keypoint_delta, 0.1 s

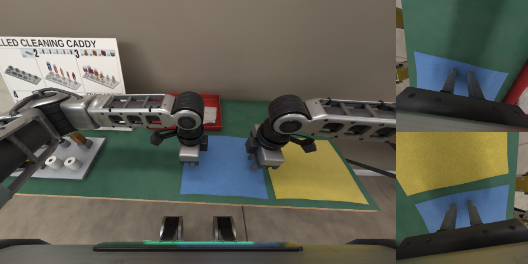R 176 398 190, 0 100 -1, -5 -1 -100, 26. L -19 398 201, 0 100 -1, 5 1 100, 26. Base. Head 0 52. Camera 411, 0 79 62, 100 0 0

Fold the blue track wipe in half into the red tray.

R500502499500500493500500503 L500502497500500494500500503 B500500500
